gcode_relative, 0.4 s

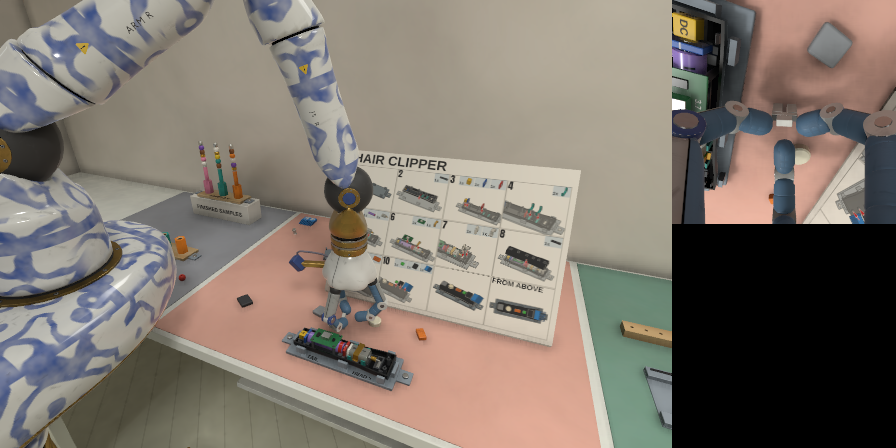R 333 -305 17, 0 0 -100, 97 -22 0, 20, tips 0 -19 133, 16 11 133, -14 8 131. Base. Camera -147 -520 467, 81 40 -44, 44 -90 -2

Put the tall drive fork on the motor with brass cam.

G91 G1 X-2.8 Y-2.8 Z22.0 A0.3 B0.3 C-0.5 S3.7
M100 (index) -1.2 -1.1 -0.3
M100 (middle) 1.1 -1.4 -0.8
